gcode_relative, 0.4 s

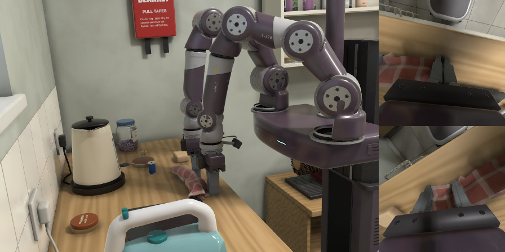R 341 -175 19, -2 0 -100, 28 96 -1, 46. L 333 -15 14, 1 -1 -100, -2 100 -1, 7. Base. Camera 624 969 478, -22 -94 -25, -97 24 -7

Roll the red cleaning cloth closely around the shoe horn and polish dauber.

T1 G91 G1 X-0.3 Y0.3 Z-6.5 A0.0 B-0.3 C-0.4 S42.4
T2 G91 G1 X-0.4 Y0.1 Z0.2 A0.0 B0.0 C0.0 S7.8
